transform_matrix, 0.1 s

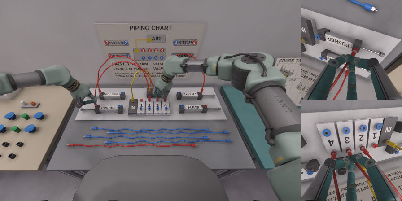R 613 -44 114, 15 22 -96, 55 79 27, 0, tips 0 -3 142, 7 1 147, -6 2 148. L 564 328 111, 20 -20 -96, -68 67 -29, 0, tips 0 2 142, 6 -2 147, -7 -3 147. Base. Head 0 50. Camera 101 0 672, 64 0 -77, 0 -100 0
right matrix: -0.823 0.548 0.152 0.613 0.569 0.791 0.224 -0.044 0.002 0.271 -0.963 0.114; gripper: 0.000; thumb: 0.000 -0.003 0.142; index: 0.007 0.001 0.147; middle: -0.006 0.002 0.148
left matrix: -0.701 -0.684 0.203 0.564 -0.713 0.671 -0.201 0.328 0.001 -0.286 -0.958 0.111; gripper: 0.000; thumb: 0.000 0.002 0.142; index: 0.006 -0.002 0.147; middle: -0.007 -0.003 0.147
base: 0.000 0.000 0.000
head: 0.000 0.874

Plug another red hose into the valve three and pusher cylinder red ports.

right matrix: -0.823 0.550 0.143 0.612 0.569 0.794 0.215 -0.046 0.004 0.258 -0.966 0.098; gripper: 0.041; thumb: 0.000 0.015 0.128; index: -0.029 -0.017 0.113; middle: 0.031 -0.018 0.112
left matrix: -0.701 -0.687 0.189 0.561 -0.713 0.675 -0.192 0.332 0.004 -0.269 -0.963 0.093; gripper: 0.031; thumb: 0.000 -0.011 0.133; index: -0.025 0.015 0.120; middle: 0.023 0.013 0.122
